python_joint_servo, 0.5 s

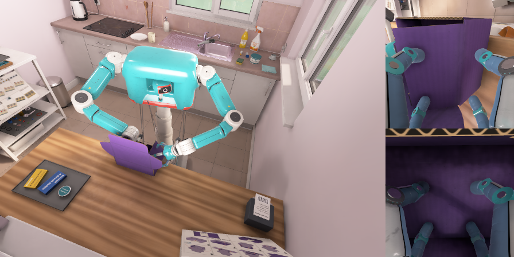R joints 73 29 -88 90 76 -71 44, 422 -81 875, 0 0 -100, 83 56 0, 73, tips 0 -43 123, 43 0 123, 0 43 123, -44 0 123. L joints 58 45 -66 92 109 -55 -15, 444 73 969, -13 -69 -71, -60 63 -50, 88, tips 0 50 123, 50 0 123, 0 -51 123, -49 0 123. Torso joints 533. Base. Camera 1042 236 1840, -69 0 -72, -10 99 10
right.servo_j([1.275, 0.510, -1.543, 1.579, 1.335, -1.243, 0.771])
right.gripper.move(0.073)
right.move_thumb(0.000, -0.043, 0.123)
right.move_index(0.043, 0.000, 0.123)
right.move_middle(0.000, 0.043, 0.123)
right.move_ring(-0.044, 0.000, 0.123)
left.servo_j([1.020, 0.792, -1.145, 1.597, 1.908, -0.960, -0.254])
left.gripper.move(0.088)
left.move_thumb(0.000, 0.050, 0.123)
left.move_index(0.050, 0.000, 0.123)
left.move_middle(0.000, -0.051, 0.123)
left.move_ring(-0.049, 0.000, 0.123)
torso.move(0.533)
base.move(0.000, 0.000, 0.000)

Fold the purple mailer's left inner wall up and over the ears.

right.servo_j([1.262, 0.487, -1.559, 1.544, 1.327, -1.238, 0.763])
right.gripper.move(0.079)
right.move_index(0.052, 0.000, 0.125)
right.move_middle(0.000, 0.049, 0.123)
right.move_ring(-0.043, 0.000, 0.124)
left.servo_j([1.136, 0.727, -1.295, 1.662, 1.623, -0.917, 0.020])
left.gripper.move(0.074)
left.move_thumb(0.000, 0.043, 0.123)
left.move_index(0.040, 0.000, 0.122)
left.move_middle(0.000, -0.041, 0.123)
left.move_ring(-0.039, 0.000, 0.123)
